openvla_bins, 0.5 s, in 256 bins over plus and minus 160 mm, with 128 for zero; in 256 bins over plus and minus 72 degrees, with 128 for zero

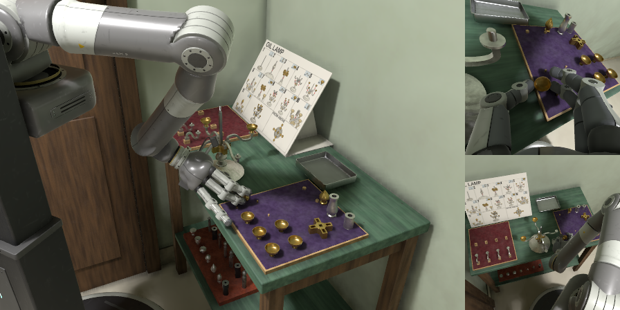R 14 110 1148, 82 54 17, 0 30 -95, 29, tips 0 -28 176, 30 22 178, 0 24 179, -30 124 157. Base. Camera 712, -1 -86 -51

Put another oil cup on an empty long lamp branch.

128 128 128 128 128 128 51 128 125 128 128 122 128 128 131 127 128 128 128 128 128 128
